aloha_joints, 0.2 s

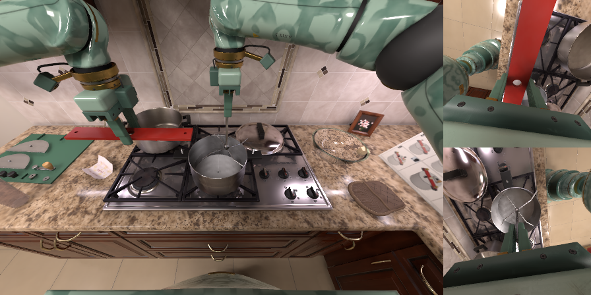R joints 114 8 -97 71 150 -115 11, 483 -17 371, -1 0 -100, -100 0 1, 7. L joints 118 50 -96 112 150 -119 12, 396 225 362, 0 0 -100, 100 0 0, 40. Torso joints 466. Base. Head 0 45. Camera 112 1 596, 71 0 -71, 0 -100 0
[2.052, 0.880, -1.675, 1.956, 2.621, -2.073, 0.209, 0.36, 1.997, 0.145, -1.690, 1.248, 2.621, -2.012, 0.186, 0.06, 0.466, 0.000, 0.000, 0.000, 0.001, 0.785]

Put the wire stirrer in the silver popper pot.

[2.055, 0.878, -1.675, 1.956, 2.624, -2.073, 0.212, 0.27, 1.978, 0.043, -1.682, 1.110, 2.607, -2.020, 0.159, 0.00, 0.466, 0.000, 0.000, 0.000, 0.002, 0.785]
